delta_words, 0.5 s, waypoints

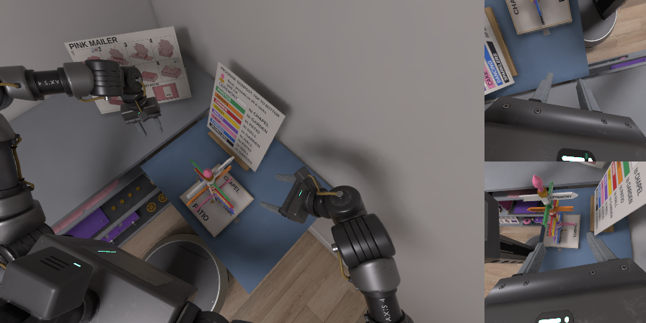R 96 622 170, -61 70 37, 51 0 86, 80. L -305 720 411, 8 97 -25, -95 0 -31, 46. Base. Camera 961, 2 92 38, 100 -2 0

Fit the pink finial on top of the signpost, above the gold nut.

R right 18 down 2 near 4 tipright 1 L right 0 B500500500
